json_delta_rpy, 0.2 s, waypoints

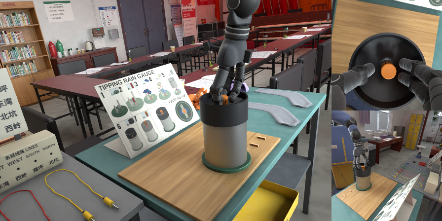R 656 157 224, 22 12 -97, 57 -82 3, 45, tips 0 -35 177, 15 33 178, -15 34 178. Camera 62 497 456, 90 -25 -35, -30 -94 -12

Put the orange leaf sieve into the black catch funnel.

{"arm": {"position": {"x": 0.0, "y": 0.0, "z": 40.0}, "rotation": {"roll": 0.2, "pitch": 0.4, "yaw": 0.0}, "thumb": {"thumb_x": 0.0, "thumb_y": -0.2, "thumb_z": 0.0}, "index": {"index_x": 0.0, "index_y": 0.2, "index_z": -0.1}, "middle": {"middle_x": 0.0, "middle_y": 0.2, "middle_z": -0.1}}}
